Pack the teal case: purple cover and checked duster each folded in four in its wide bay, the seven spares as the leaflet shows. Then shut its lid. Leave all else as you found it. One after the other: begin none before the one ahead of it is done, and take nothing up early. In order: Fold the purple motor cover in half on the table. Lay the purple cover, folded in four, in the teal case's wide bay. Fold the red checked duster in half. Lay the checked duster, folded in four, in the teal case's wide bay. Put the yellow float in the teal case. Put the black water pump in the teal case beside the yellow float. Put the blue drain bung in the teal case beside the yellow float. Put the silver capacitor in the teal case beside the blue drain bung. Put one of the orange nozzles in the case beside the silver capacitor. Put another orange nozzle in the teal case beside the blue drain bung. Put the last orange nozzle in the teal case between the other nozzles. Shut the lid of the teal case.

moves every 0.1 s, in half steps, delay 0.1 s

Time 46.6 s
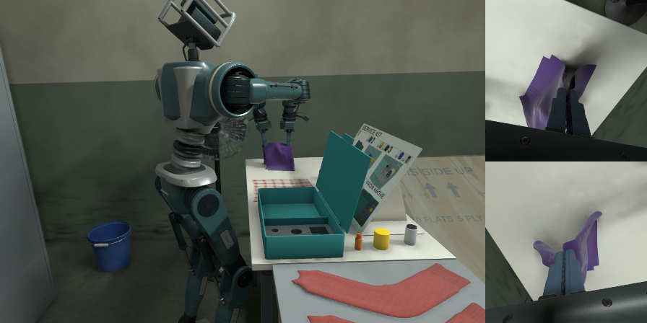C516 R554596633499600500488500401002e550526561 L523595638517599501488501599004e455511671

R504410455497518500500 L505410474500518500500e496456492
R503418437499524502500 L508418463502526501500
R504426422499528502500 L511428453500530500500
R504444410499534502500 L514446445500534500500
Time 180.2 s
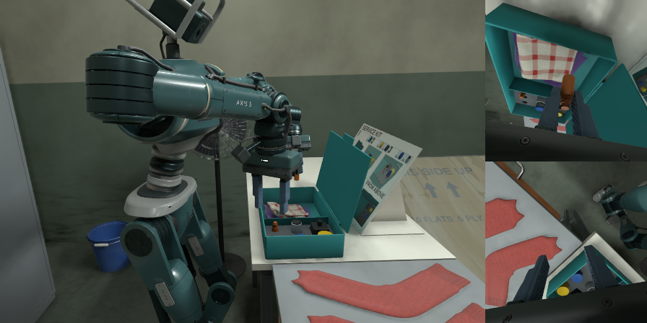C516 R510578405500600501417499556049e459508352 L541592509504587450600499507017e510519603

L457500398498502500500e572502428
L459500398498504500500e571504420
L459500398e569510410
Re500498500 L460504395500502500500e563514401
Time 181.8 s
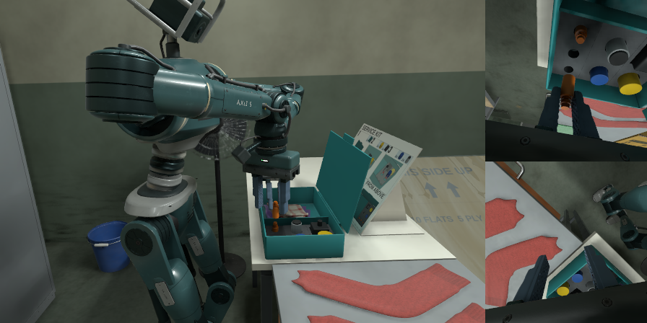C516 R510578405500600501417499556049e459508352 L518597449501586450600500501017e541529545

L504518444
L503532440
L503542459
L502550479
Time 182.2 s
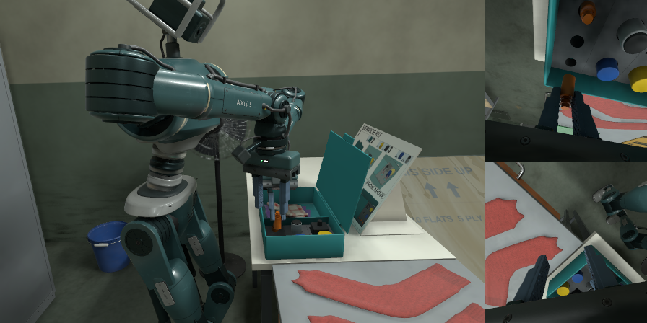C516 R510578405500600501417499556049e459508352 L518602440500587450600500501017e540532536

L501550494
L500532498
hold
hold
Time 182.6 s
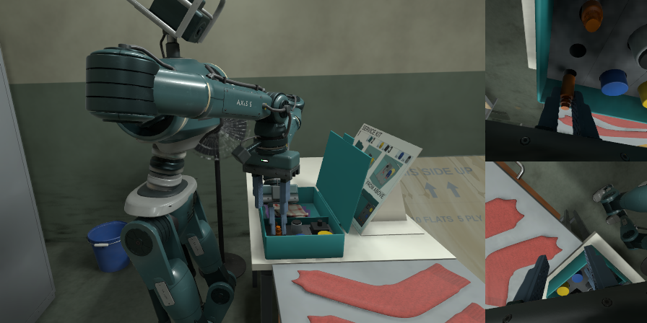C516 R510578405500600501417499556049e459508352 L519610438501586450600500501017e539538533

L500500502
hold
L500502500
L502504498
L502508498
L500512500
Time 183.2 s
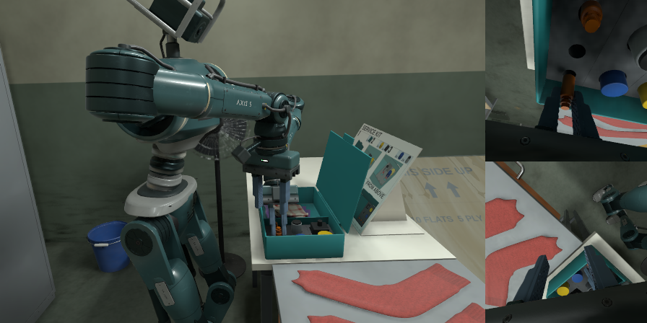C516 R510578405500600501417499556049e459508352 L519611438501586450600500501017e538539533

L500512500
L500510500
L500510500
L500512500
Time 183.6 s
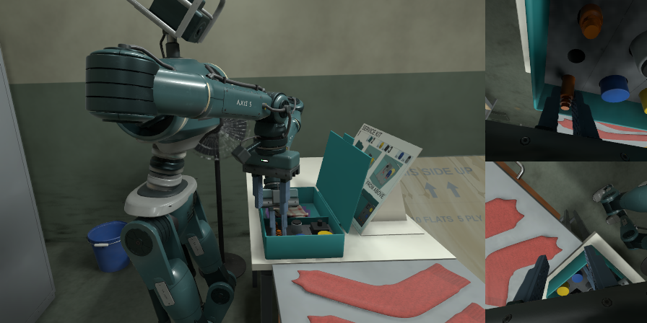C516 R510578405500600501417499556049e459508352 L519613438501586450600500501017e538540533

L500512500
L500510500
L500510500e501498496
L500510500e499502494
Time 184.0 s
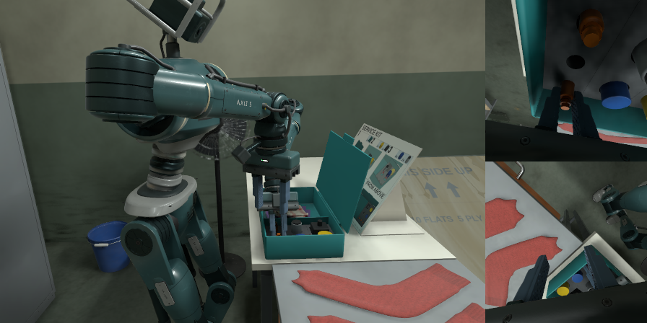C516 R510578405500600501417499556049e459508352 L519616438501586450600500501017e538542533

L500510500e499502496
L500510500e498506498
L500512500
L500512500
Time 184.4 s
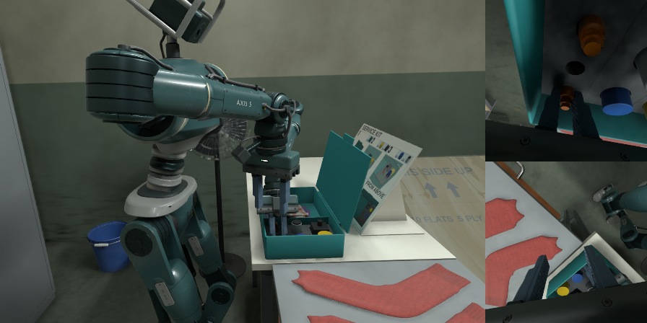C516 R510578405500600501417499556049e459508352 L519618438501586450600500501017e538542532

L500500500
hold
hold
hold
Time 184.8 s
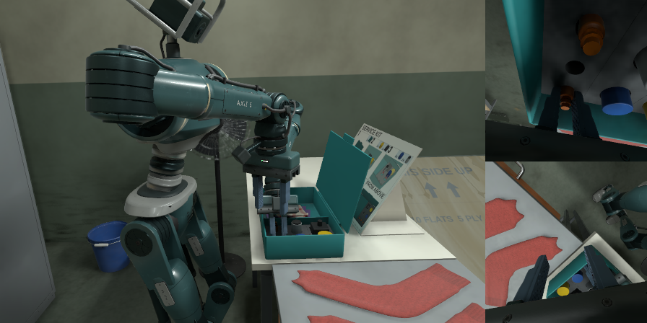C516 R510578405500600501417499556049e459508352 L519618438501586450600500501017e537543532

hold
hold
L500500500500500500510
L500500500500500500506
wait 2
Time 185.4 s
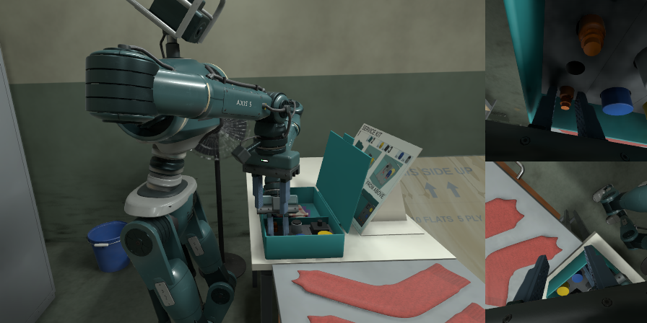C516 R510578405500600501417499556049e459508352 L519618438501586450600500501023e537543532

L500496500
L500470500
L500438500
L507426507502494502500
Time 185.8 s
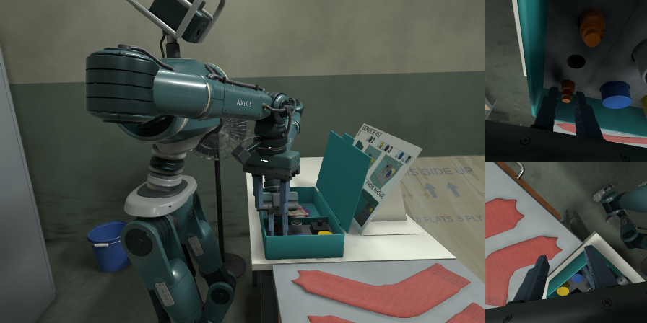C516 R510578405500600501417499556049e459508352 L519614438501586450600500501023e538541533

L515430514506488501504
L523442524508478501500e508456513
L530450533511470502500e506458513
L537452538513466504500
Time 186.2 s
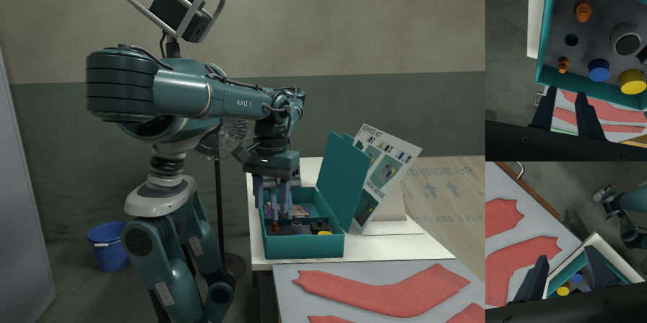C516 R510578405500600501417499556049e459508352 L522599442506589454599500513027e540532535

L537454538515466503505
L535454538513466504500
L535454538513466504500
L535454538513464506500
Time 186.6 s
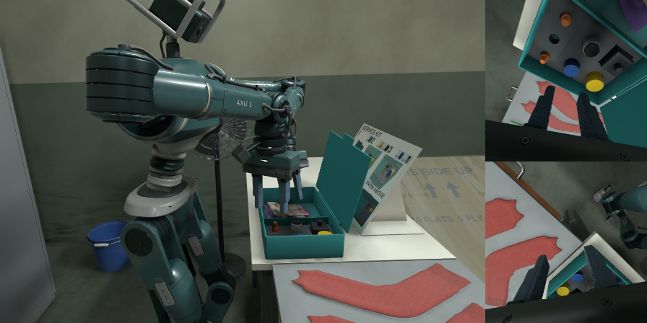C516 R510578405500600501417499556049e459508352 L530589450514593465593500538032e541524539

L535454538511464506505
L534454539511466506500
L534454539512466508503e497460517
L533454537510466508500e497464515
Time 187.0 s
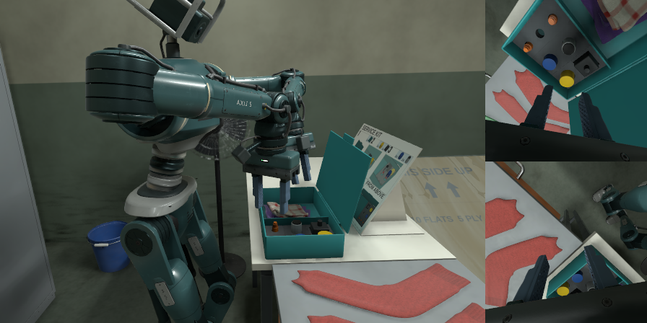C516 R510578405500600501417499556049e459508352 L537579458517596477580500560040e541517543

L533452537510466508500
L534452539510466510500
R503498504 L534454539510464510500
R526482520500492500500 L533454537508464511500
